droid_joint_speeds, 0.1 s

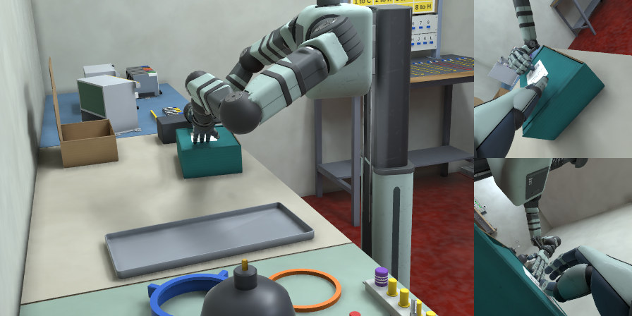R joints 58 54 70 70 -56 -79 -84, 409 -188 101, -10 84 -53, -7 53 85, 10, tips 13 30 103, 18 53 105, 4 53 105, -11 53 102. L joints 61 33 110 112 62 14 -107, 392 0 71, 1 -2 -100, -16 99 -2, 26, tips 47 -87 62, 23 -121 81, 6 -130 84, -15 -122 82. Torso joints 772. Base. Camera 335 1561 537, -1 -96 -29, -100 3 -5

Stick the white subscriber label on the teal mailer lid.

[-0.01, 0.00, 0.01, -0.01, 0.00, -0.01, 0.00, 0.61, 0.001, -0.013, 0.001, 0.000, 0.000, 0.000, 0.000, 0.000, 0.000, 0.000, 0.000, 0.000, -0.04, 0.39, 0.01, 0.23, -0.07, -0.15, -0.10, 0.71, 0.000, 0.000, 0.000, 0.000, 0.000, 0.000, -0.012, -0.002, -0.002, 0.000, 0.000, 0.000, 0.000, 0.000, 0.000, 0.00]
